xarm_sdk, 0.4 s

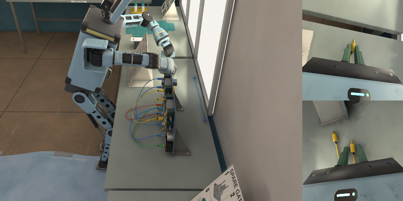R 504 -122 16, -4 -64 -77, -100 6 0, 26. L 522 376 44, 3 65 -76, 100 -4 0, 12. Base. Camera 335 -1764 1218, 2 80 -61, 100 -1 1
right.set_servo_cartesian([503.8, -121.9, 15.6, -179.7, -39.9, -93.6])
right.set_gripper_position(202)
left.set_servo_cartesian([522.1, 375.9, 43.9, -179.8, -40.6, 87.4])
left.set_gripper_position(93)
base.move(0.0, 0.0, 0.0)

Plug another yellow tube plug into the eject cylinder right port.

right.set_servo_cartesian([503.7, -121.9, 13.7, -179.6, -39.8, -93.7])
right.set_gripper_position(1)
left.set_servo_cartesian([522.5, 375.8, 44.4, -179.9, -40.6, 87.5])
left.set_gripper_position(0)
